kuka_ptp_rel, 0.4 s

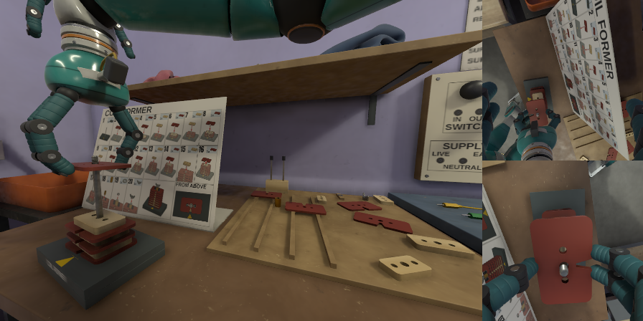R joints 132 9 -72 64 -80 94 115, 435 197 157, -3 2 -100, -86 52 4, 50, tips 0 -32 145, 12 34 146, -12 35 146. L joints 152 72 -89 67 -68 109 -10, 563 292 400, 14 -5 -99, 75 -64 14, 126, tips 0 75 145, 12 -74 147, -12 -74 147. Torso joints 357. Base. Head -3 6. Camera 184 -5 183, 99 -6 -10, -6 -100 0

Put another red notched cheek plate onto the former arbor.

R: PTP_REL {A1 -1.91, A2 -0.42, A3 -1.29, A4 0.84, A5 -1.28, A6 -1.84, A7 0.36}
R: GRIP(35.1)
